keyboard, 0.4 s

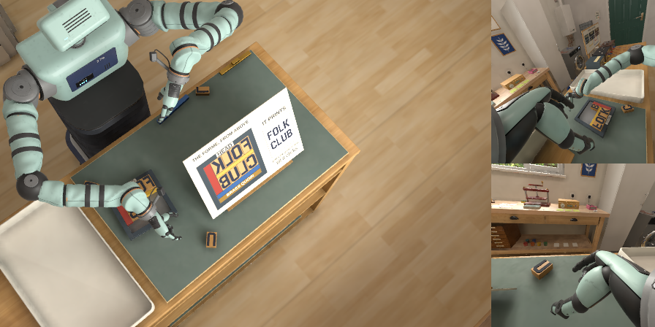R -128 1723 389, 60 78 18, 20 7 -98, 43, tips 13 1 104, 12 77 105, 6 36 62. L -174 1451 688, -42 91 -3, -8 0 100, 42, tips 13 -2 104, 13 -76 106, 5 -37 62. Base. Camera 1814, 5 94 34, 100 -6 0

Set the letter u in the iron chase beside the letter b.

R> d68 f20 s26 k2 e10 l5
